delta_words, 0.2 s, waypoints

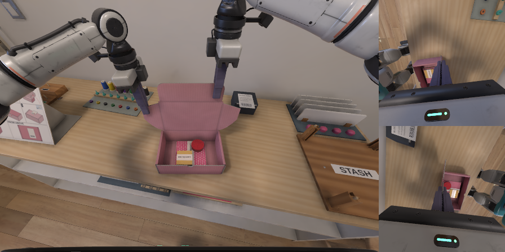R 89 270 379, 0 100 0, -1 0 -100, 2. L -160 344 380, 9 100 -1, 1 1 100, 2. Base. Head 0 49. Camera 538, 0 75 66, 100 0 0

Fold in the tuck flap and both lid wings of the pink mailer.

R down 1 near 7 tipaway 12 close 2 L right 0 tipaway 0 close 2 B500500500 E499500
